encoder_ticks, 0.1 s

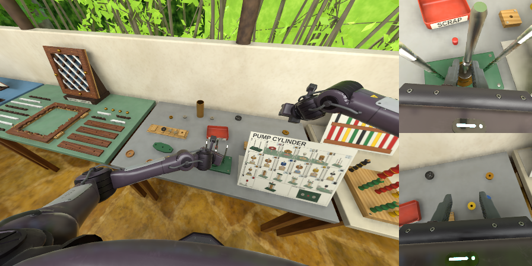R joints 106 59 -110 94 -51 -26 -47, 670 -362 297, 69 -18 -70, -25 -97 0, 50. L joints 41 27 -73 97 -16 -54 -106, 547 -38 100, 65 -28 -71, -39 -92 0, 22. Torso joints 821. Base. Camera 135 6 711, 67 7 -74, 10 -99 0
3254,2724,794,3116,1465,1756,1508,50,2514,2352,1216,3152,1863,1436,836,22,821,0,0,2048

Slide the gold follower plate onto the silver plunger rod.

3254,2724,794,3116,1465,1755,1508,50,2512,2356,1218,3161,1859,1432,839,22,821,0,0,2048
